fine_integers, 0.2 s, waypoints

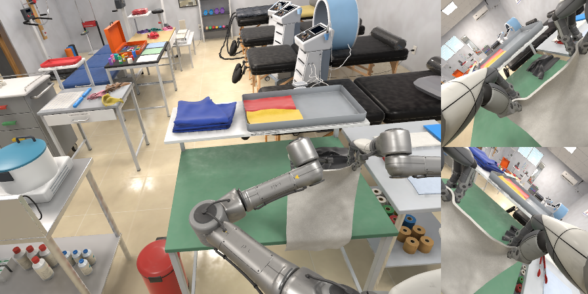R 649 -60 317, 14 2 -99, 98 12 14, 0, tips 17 41 135, 27 55 136, 10 56 137, -11 52 132. L 659 136 317, 14 -3 -99, -96 22 -14, 0, tips 17 -40 135, 26 -55 136, 9 -58 137, -11 -51 132. Base. Camera -148 423 1028, 82 0 -57, -7 -99 -10
64879,-6010,31701,20174,22822,1623,0,1688,4101,13507,2675,5521,13608,953,5565,13653,-1110,5176,13171,65937,13555,31659,-18988,23858,-1709,0,1679,-4040,13503,2626,-5480,13595,944,-5790,13695,-1118,-5126,13154,0,0,0

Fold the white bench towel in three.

69486,-6133,27830,19852,22460,2324,0,2194,7905,11550,1899,3204,12460,581,4253,12901,-1111,5162,13164,70533,13605,27876,-18748,23566,-2386,0,2180,-7948,11501,1874,-3186,12444,582,-4348,12929,-1110,-5105,13085,-99,-24,-5
